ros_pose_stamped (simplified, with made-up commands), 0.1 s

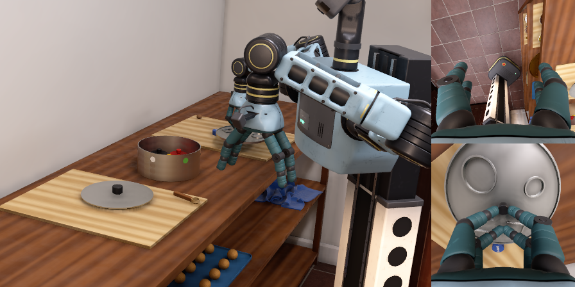R 45 -720 860, -1 -1 -100, 93 36 -1, 11, tips 19 -13 130, 19 14 131, -19 5 127, -19 -5 127. L 401 347 1108, -1 0 -100, 63 -78 0, 112, tips 19 66 131, 19 -66 131, -19 -66 131, -19 66 131. Base. Camera 854 1457 1536, -30 -90 -30, -95 30 6
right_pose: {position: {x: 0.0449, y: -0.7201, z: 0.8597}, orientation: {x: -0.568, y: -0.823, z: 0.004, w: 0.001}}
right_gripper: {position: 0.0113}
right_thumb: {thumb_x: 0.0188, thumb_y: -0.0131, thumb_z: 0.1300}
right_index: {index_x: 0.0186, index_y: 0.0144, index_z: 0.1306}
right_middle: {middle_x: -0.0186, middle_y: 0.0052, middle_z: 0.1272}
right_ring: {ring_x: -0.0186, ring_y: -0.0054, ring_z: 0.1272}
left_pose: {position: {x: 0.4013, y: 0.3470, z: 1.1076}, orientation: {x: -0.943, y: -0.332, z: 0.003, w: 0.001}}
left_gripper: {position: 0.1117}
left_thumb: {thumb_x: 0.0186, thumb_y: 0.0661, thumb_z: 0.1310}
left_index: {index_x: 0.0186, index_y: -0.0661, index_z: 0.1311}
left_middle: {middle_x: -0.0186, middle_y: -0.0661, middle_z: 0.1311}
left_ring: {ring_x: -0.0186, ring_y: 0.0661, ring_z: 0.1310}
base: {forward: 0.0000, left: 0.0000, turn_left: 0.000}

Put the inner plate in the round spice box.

right_pose: {position: {x: 0.0703, y: -0.7038, z: 0.8720}, orientation: {x: -0.664, y: -0.748, z: -0.001, w: 0.002}}
right_gripper: {position: 0.0000}
right_thumb: {thumb_x: 0.0188, thumb_y: 0.0019, thumb_z: 0.1230}
right_index: {index_x: 0.0186, index_y: -0.0106, index_z: 0.1176}
right_middle: {middle_x: -0.0186, middle_y: -0.0088, middle_z: 0.1192}
right_ring: {ring_x: -0.0186, ring_y: 0.0086, ring_z: 0.1192}
left_pose: {position: {x: 0.4013, y: 0.3472, z: 1.1075}, orientation: {x: -0.943, y: -0.332, z: 0.003, w: 0.001}}
base: {forward: 0.0000, left: 0.0002, turn_left: 0.000}
